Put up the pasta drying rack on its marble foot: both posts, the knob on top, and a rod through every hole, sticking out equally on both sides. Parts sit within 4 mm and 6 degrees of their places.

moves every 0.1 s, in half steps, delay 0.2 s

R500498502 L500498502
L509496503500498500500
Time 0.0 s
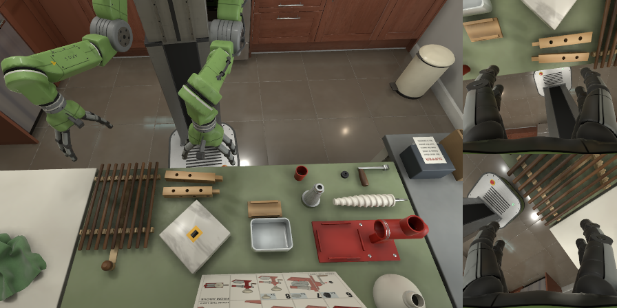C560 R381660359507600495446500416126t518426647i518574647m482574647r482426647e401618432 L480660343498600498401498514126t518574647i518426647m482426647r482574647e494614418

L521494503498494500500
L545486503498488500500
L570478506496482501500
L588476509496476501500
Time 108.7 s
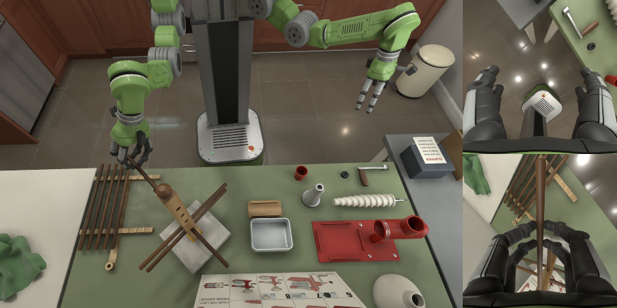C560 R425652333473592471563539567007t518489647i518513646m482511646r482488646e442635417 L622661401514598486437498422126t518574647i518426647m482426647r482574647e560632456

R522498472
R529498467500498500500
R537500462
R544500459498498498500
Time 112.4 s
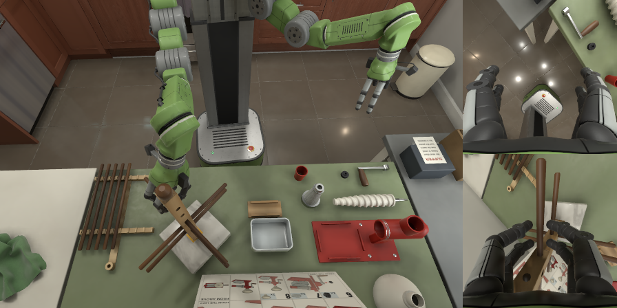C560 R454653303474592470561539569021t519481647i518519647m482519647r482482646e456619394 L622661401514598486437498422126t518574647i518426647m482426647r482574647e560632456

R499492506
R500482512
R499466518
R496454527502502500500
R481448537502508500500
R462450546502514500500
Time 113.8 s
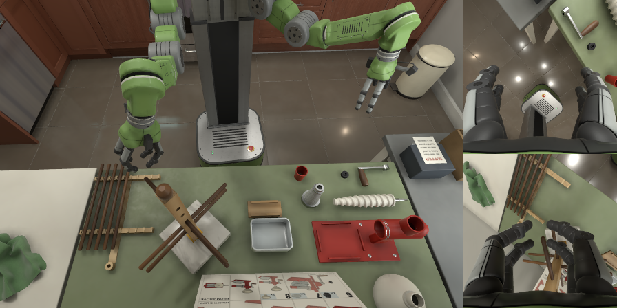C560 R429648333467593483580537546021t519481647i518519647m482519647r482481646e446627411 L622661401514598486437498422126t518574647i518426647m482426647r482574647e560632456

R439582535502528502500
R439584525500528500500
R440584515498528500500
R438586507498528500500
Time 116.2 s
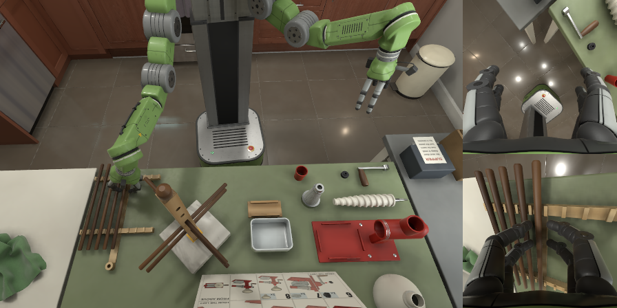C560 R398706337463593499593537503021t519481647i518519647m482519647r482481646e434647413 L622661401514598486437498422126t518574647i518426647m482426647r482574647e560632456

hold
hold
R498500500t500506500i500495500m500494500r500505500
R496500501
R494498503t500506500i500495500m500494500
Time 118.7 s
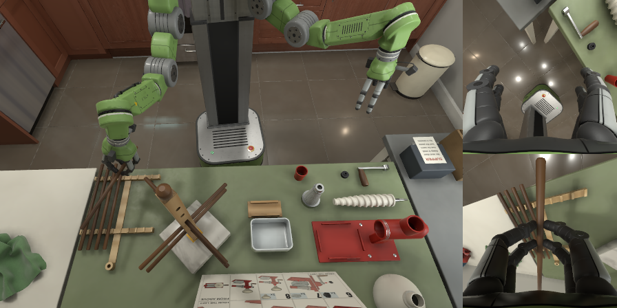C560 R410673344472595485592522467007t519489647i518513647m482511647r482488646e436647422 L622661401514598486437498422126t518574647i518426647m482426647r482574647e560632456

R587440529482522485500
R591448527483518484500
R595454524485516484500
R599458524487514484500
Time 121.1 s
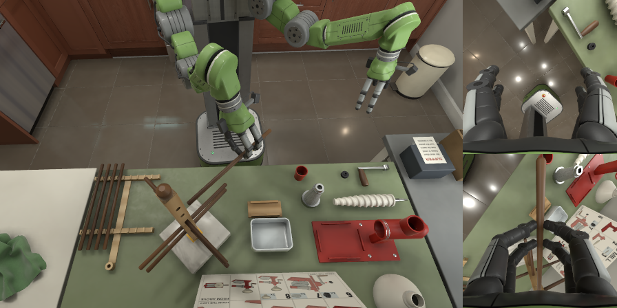C560 R508646338528592473566461436007t519489647i518513647m482511647r482488646e466638409 L622661401514598486437498422126t518574647i518426647m482426647r482574647e560632456

R494498499498498500500
R490496498498496500500
R489498496498494502500
R491498495498494502500
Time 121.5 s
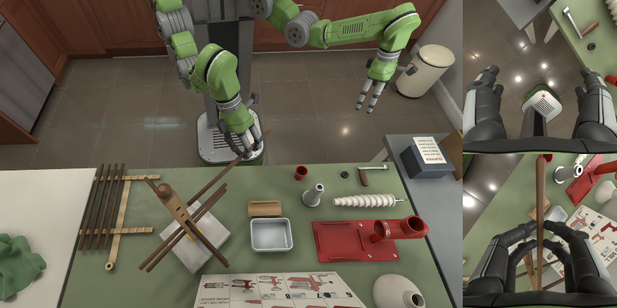C560 R507646337528592472567461437007t519489647i518513647m482511647r482488646e466638409 L622661401514598486437498422126t518574647i518426647m482426647r482574647e560632456

R493498497
hold
hold
hold
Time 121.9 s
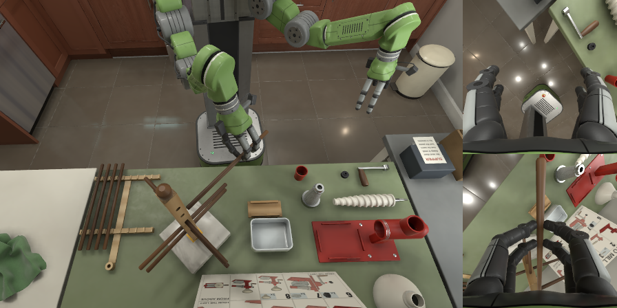C560 R506646336528592473569461439007t519489647i518513647m482511647r482488646e465637409 L622661401514598486437498422126t518574647i518426647m482426647r482574647e560632456

hold
hold
R497498505
hold
R496498503
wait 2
R496498501
R494496499
R491496497
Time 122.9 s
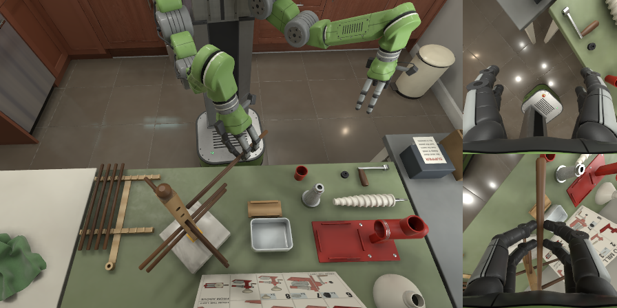C560 R506646337528592473569461439007t519489647i518513647m482511647r482488646e465637409 L622661401514598486437498422126t518574647i518426647m482426647r482574647e560632456

R491498495
R491500495
R491498497
hold
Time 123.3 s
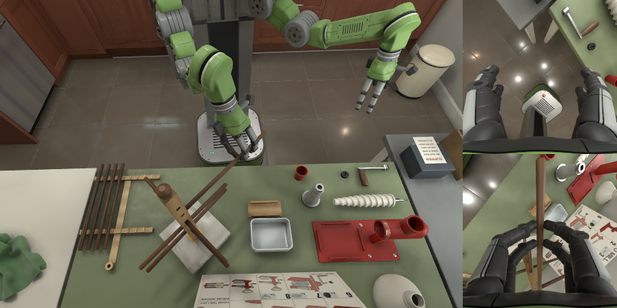C560 R505646335528592473569461439007t519489647i518513647m482511647r482488646e465637408 L622661401514598486437498422126t518574647i518426647m482426647r482574647e560632456

hold
hold
R493498497
R489498492
R479500483
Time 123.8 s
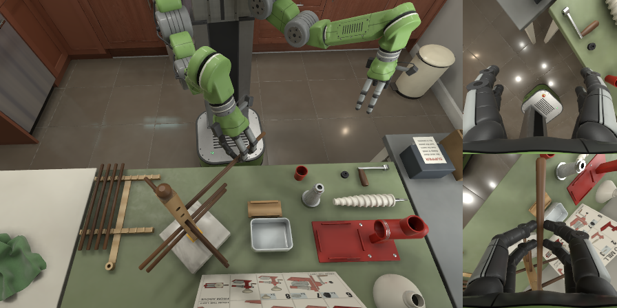C560 R504646335528592473569461439007t519489647i518513647m482511647r482488646e464637408 L622661401514598486437498422126t518574647i518426647m482426647r482574647e560632456

R472500474498500500500
R465498467
R460498462
R455498456
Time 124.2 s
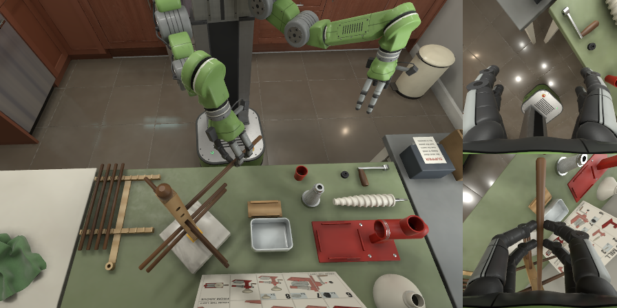C560 R500646330528592472569461440007t519489647i518513647m482511647r482488646e462635405 L622661401514598486437498422126t518574647i518426647m482426647r482574647e560632456

R450498453t499506498
R450498451
R450498451
R450498451
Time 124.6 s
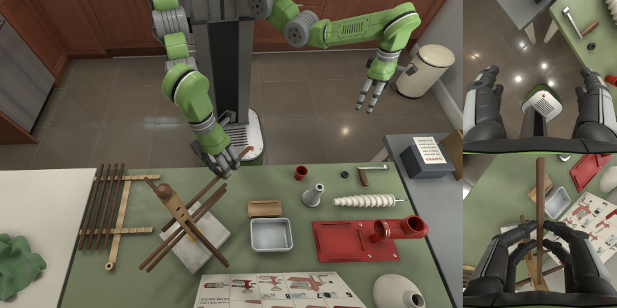C560 R489646318528592473570461440007t518489647i518512647m482511647r482488646e457631398 L622661401514598486437498422126t518574647i518426647m482426647r482574647e560632456

R450498453
R455498458
R462498465
R474496476
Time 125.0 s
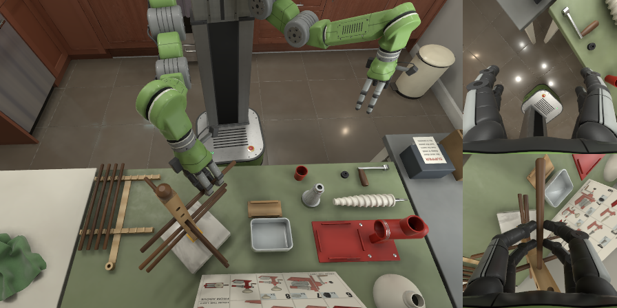C560 R479646309528592473570461440007t518489647i518512647m482511647r482488646e452625392 L622661401514598486437498422126t518574647i518426647m482426647r482574647e560632456

R484496488
R493498497
hold
hold
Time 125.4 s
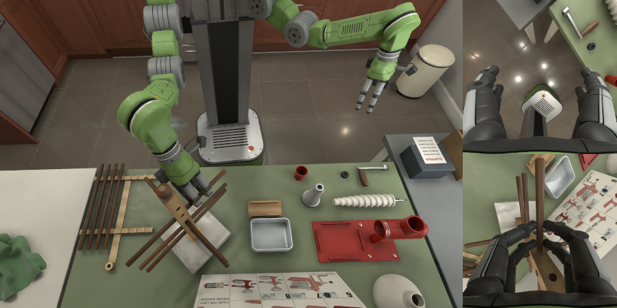C560 R475646304528592472569461440007t518489647i518512647m482511647r482488646e450623390 L622661401514598486437498422126t518574647i518426647m482426647r482574647e560632456

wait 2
Rt500505498i500492497m500492497r500508497
Rt500502499i500497499m500497499r500503499
Rt500499500i500501500m500501500r500499500
Rt500499500m500501500r500499500
Rt500498500i500502500m500502500r500498500
Rt500498500i500502500m500502500r500498500
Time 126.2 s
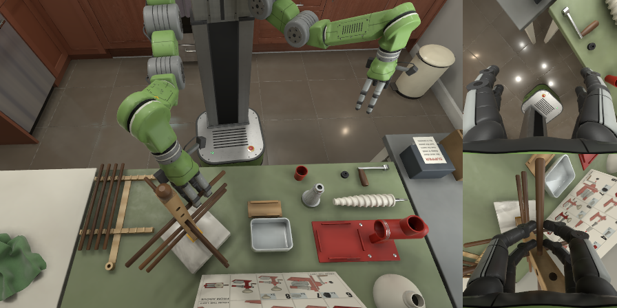C560 R475646304528592472569461440011t518487647i518514647m482513647r482486647e450623390 L622661401514598486437498422126t518574647i518426647m482426647r482574647e560632456

Rt500494500i500506500m500506500r500495500
Ri500505500r500495500
Ri500503500r500497500
hold
hold
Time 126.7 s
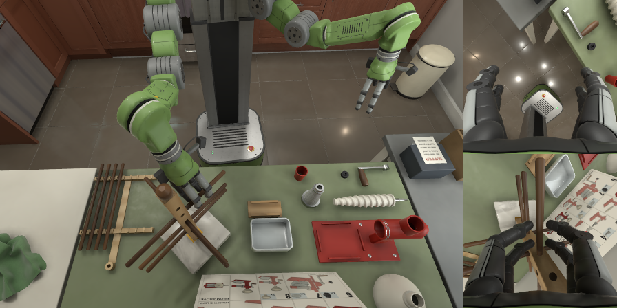C560 R475646304528592472569461440022t518481647i518519647m482519647r482481647e450623390 L622661401514598486437498422126t518574647i518426647m482426647r482574647e560632456

hold
R497490507t500500499m500500499
R496482511
R493470519
R488464530
R479472548502496500500
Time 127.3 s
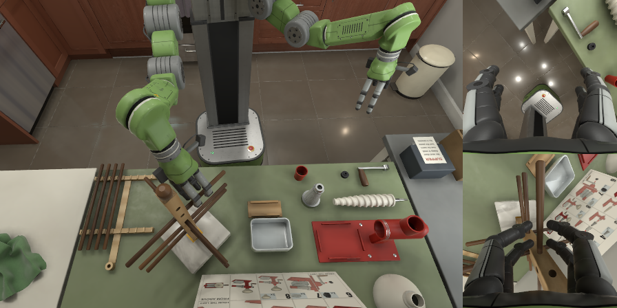C560 R474643306528592472569461440022t518481646i518519647m482519646r482481647e450623391 L622661401514598486437498422126t518574647i518426647m482426647r482574647e560632456

R469488563502492502500
R459510577504490501500
R450526584505486503500
R441534582505482505500
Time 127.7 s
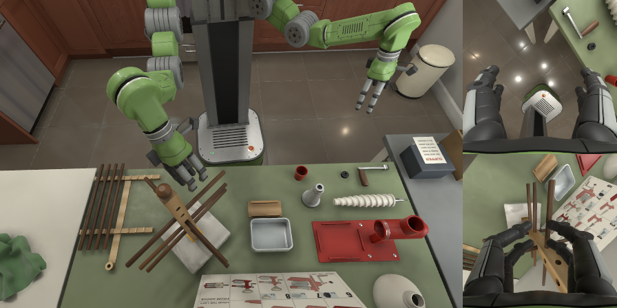C560 R468640318528592474572461443022t518481646i518519647m482519646r482481647e447628397 L622661401514598486437498422126t518574647i518426647m482426647r482574647e560632456

R435536577507482505500
R429542565507480509500
R421546554508478511500
R417550539508476515500
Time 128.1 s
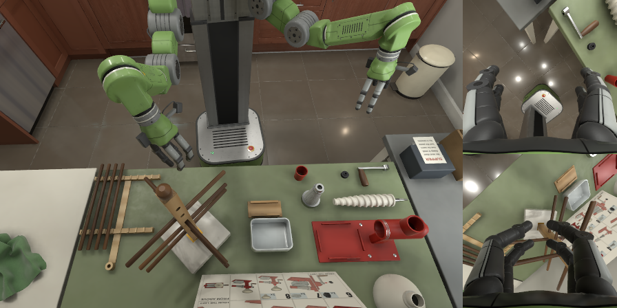C560 R457647333528594479579465450022t518481646i518519647m482519646r482481647e440632411 L622661401514598486437498422126t518574647i518426647m482426647r482574647e560632456

R413552525507476519500
R409554514505476521500
R410554503506478523500
R412554493506478525500
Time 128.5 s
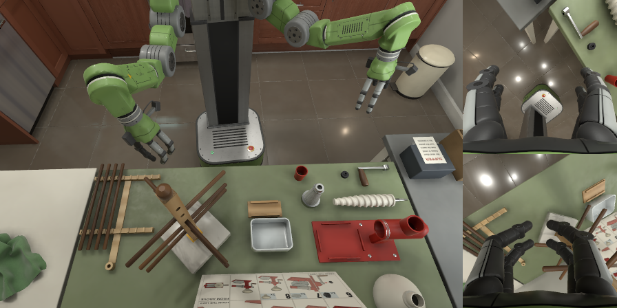C560 R439658341520597487590477464022t518481646i518519647m482519646r482481647e435632417 L622661401514598486437498422126t518574647i518426647m482426647r482574647e560632456

R413552487504480528500
R415554484504482530500
R417556484505482532500
R421554486505482534500
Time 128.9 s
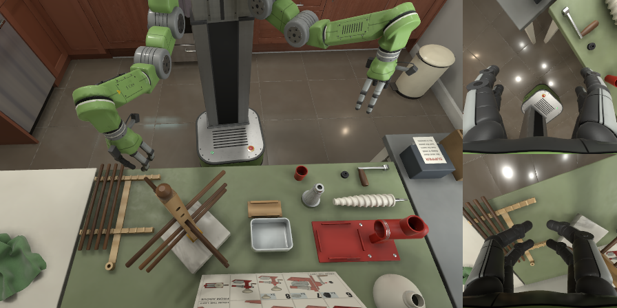C560 R419670339503600494598496479022t518481646i518519647m482519646r482481647e432634414 L622661401514598486437498422126t518574647i518426647m482426647r482574647e560632456

R426554489505482536500
R430554494505484534500
R437552499505484532500
R450552501504486528500
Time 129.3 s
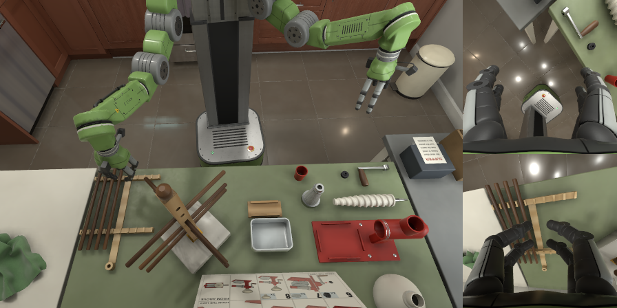C560 R402682336480598498598520493022t518481646i518519647m482519646r482481647e431637411 L622661401514598486437498422126t518574647i518426647m482426647r482574647e560632456

R462550504501490522500
R478538503500496512500
R492526503499498506500
hold
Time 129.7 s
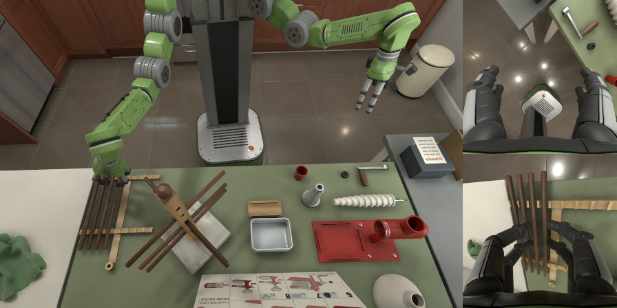C560 R391694336463593499593537502022t518481646i518519647m482519646r482481647e431641412 L622661401514598486437498422126t518574647i518426647m482426647r482574647e560632456

hold
R500498502
R500500502
hold
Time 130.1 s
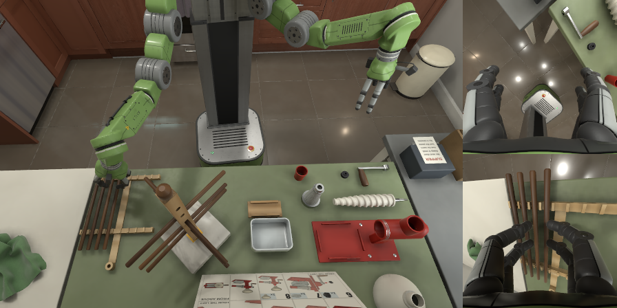C560 R391696337462593499593538503022t518481646i518519647m482519646r482481647e431642413 L622661401514598486437498422126t518574647i518426647m482426647r482574647e560632456

R500506502
R500516502
R502528502
R502538500
R500538502
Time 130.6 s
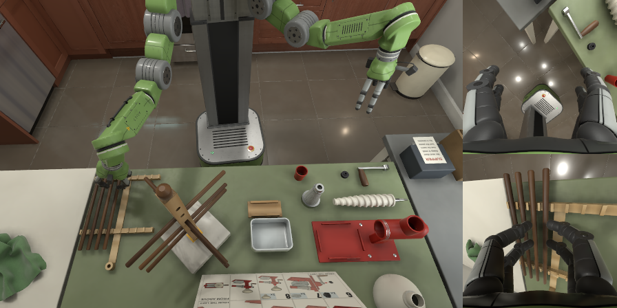C560 R391699336462593499593538503022t518481646i518519647m482519646r482481647e431643413 L622661401514598486437498422126t518574647i518426647m482426647r482574647e560632456

R500530502500500498500
R500520502
R500512502
hold
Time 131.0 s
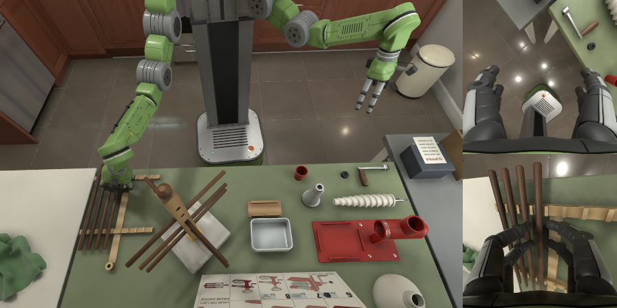C560 R391706336463593499593537503022t518481646i518519647m482519646r482481647e431644412 L622661401514598486437498422126t518574647i518426647m482426647r482574647e560632456

hold
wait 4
R500500502
hold
hold
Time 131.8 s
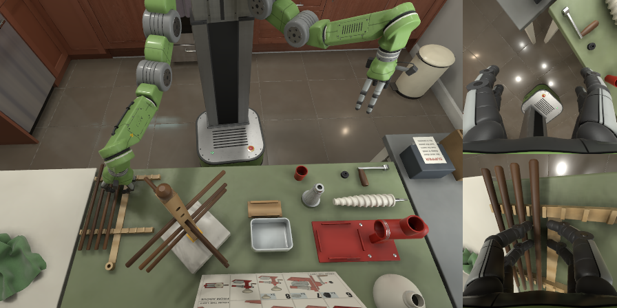C560 R391707336463593499593537503021t518481646i518519647m482519646r482481647e431644412 L622661401514598486437498422126t518574647i518426647m482426647r482574647e560632456

Ri500499500r500501500
Rt500504500i500495500m500496500r500505500
R496498501
R494498501t500504500i500495500m500496500r500505500
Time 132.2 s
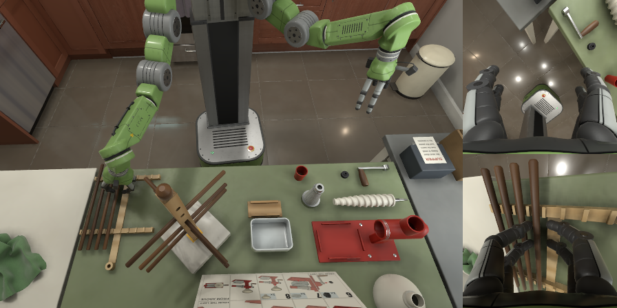C560 R391707336463593499593537503020t518482646i518517647m482518646r482482647e431644412 L622661401514598486437498422126t518574647i518426647m482426647r482574647e560632456

Rt500504500i500494500m500495500r500506500
R498498502t500504500i500495500r500505500
R498498502t500504500i500499499m500495500r500501499
Rt500501500i500497499m500499500r500503499
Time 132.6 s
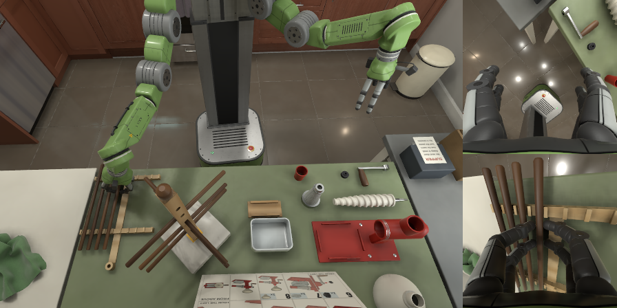C560 R390707336463593499593537503010t518487646i518512647m482513647r482487647e431644412 L622661401514598486437498422126t518574647i518426647m482426647r482574647e560632456

Rt500503499i500492497m500494498r500508497
Rt500506497i500487495m500490495r500513495
hold
hold
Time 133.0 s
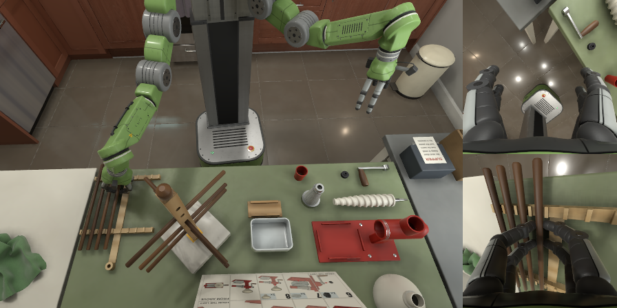C560 R390707336463593499593537503008t518488647i518511647m482512647r482488647e431644412 L622661401514598486437498422126t518574647i518426647m482426647r482574647e560632456

R500490502
R500480502m500491497r500511496
R500462502
R501446504500498500500
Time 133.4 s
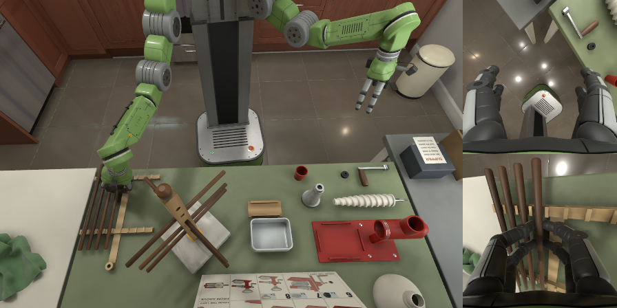C560 R390704336463593499593537503007t518488646i518511647m482512646r482489647e431644412 L622661401514598486437498422126t518574647i518426647m482426647r482574647e560632456

R505428505500490502500
R509416509500482502500
R514406510500474500500
R520400511502468500500
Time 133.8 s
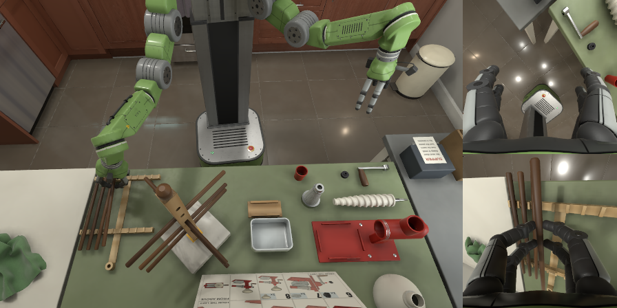C560 R391691337462593496592538509007t518488646i518511647m482512646r482489647e432642415 L622661401514598486437498422126t518574647i518426647m482426647r482574647e560632456

R526400508502466502500
R529402506500464502500
R533406503500464500500
R539408502502464500500
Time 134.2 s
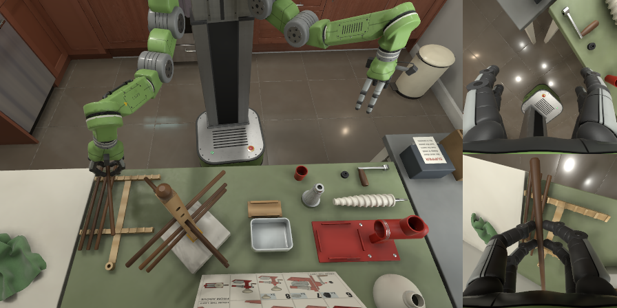C560 R397670338464592486586539532007t518488646i518511647m482512646r482489647e434638418 L622661401514598486437498422126t518574647i518426647m482426647r482574647e560632456

R547410501502464502500
R555414502500464502500
R559424503500466500500
R563436501502470500500i500490496m500490496r500510496
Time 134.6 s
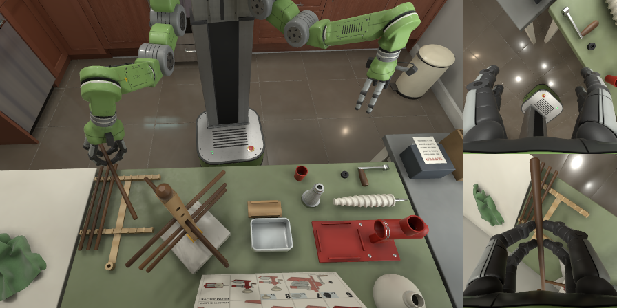C560 R407650338468592477574540554007t518488646i518511647m482512646r482489647e436631419 L622661401514598486437498422126t518574647i518426647m482426647r482574647e560632456

R554456496502478500500
R543474491500486500500
R527488490
R513496492
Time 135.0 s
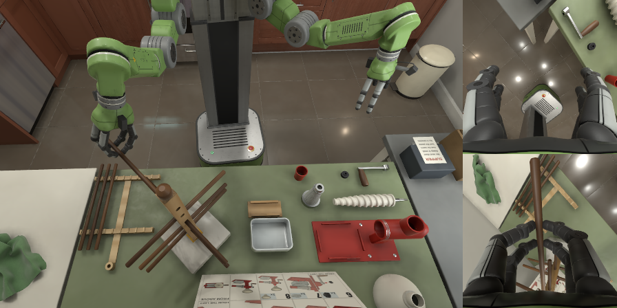C560 R419640337472592472564540566007t518488646i518511647m482512646r482489647e440625419 L622661401514598486437498422126t518574647i518426647m482426647r482574647e560632456

hold
hold
hold
hold
R502498500498500498500
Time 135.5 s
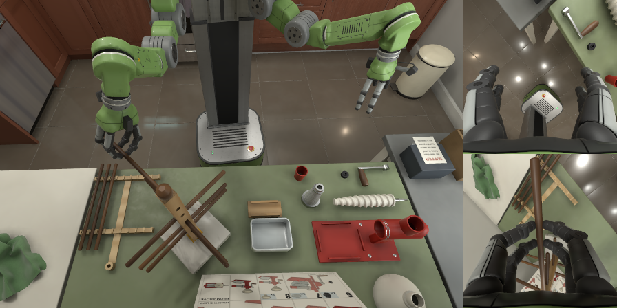C560 R420640336472592472564539566007t518488646i518511647m482512646r482489647e441625418 L622661401514598486437498422126t518574647i518426647m482426647r482574647e560632456

R504498497498502498500
R505498495498502498500
R506500497498502498500
R502498500
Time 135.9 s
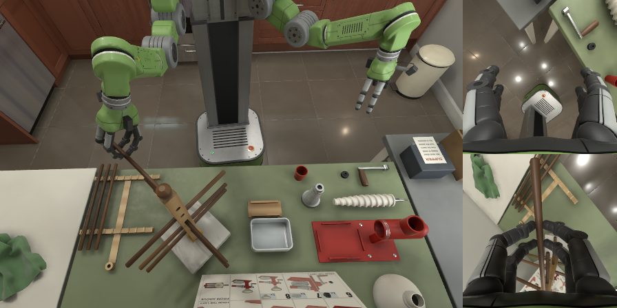C560 R421640335473592471565540565007t518488646i518511647m482512646r482489647e441625417 L622661401514598486437498422126t518574647i518426647m482426647r482574647e560632456

hold
R498498502500500498500
hold
hold
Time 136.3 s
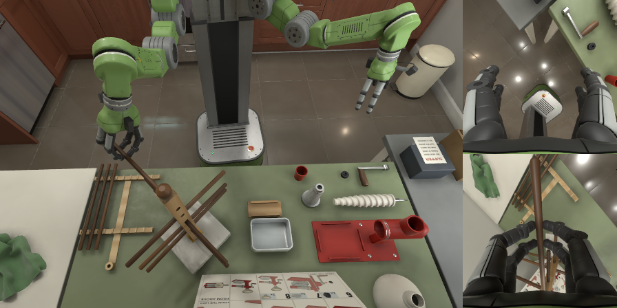C560 R422640334473592471565540565007t518488646i518511647m482512646r482489647e441625417 L622661401514598486437498422126t518574647i518426647m482426647r482574647e560632456

R500500500
R502500498
R503500495
R505500495
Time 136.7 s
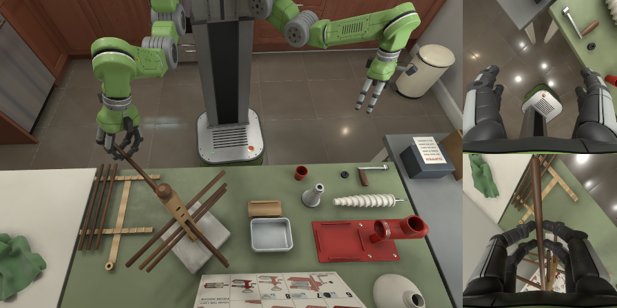C560 R422640334474592471565539565007t518488646i518511647m482512646r482489647e441625417 L622661401514598486437498422126t518574647i518426647m482426647r482574647e560632456

R505500495
R506500497
hold
hold
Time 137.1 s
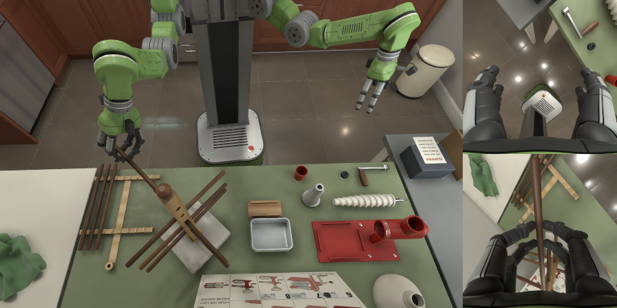C560 R423640333474592471565539565007t518488646i518511647m482512646r482489647e441625415 L622661401514598486437498422126t518574647i518426647m482426647r482574647e560632456

hold
R504498497
R511498490
R520498483
R525498478
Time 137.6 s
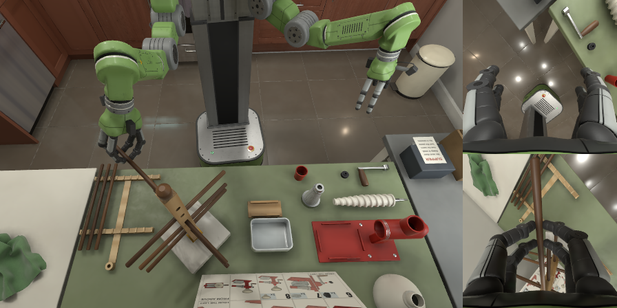C560 R424640332474592471565539565007t518488646i518511647m482512646r482489647e442624414 L622661401514598486437498422126t518574647i518426647m482426647r482574647e560632456

R532498471
R541498465t500507497i500491497m500489495
R547498461
R550498456
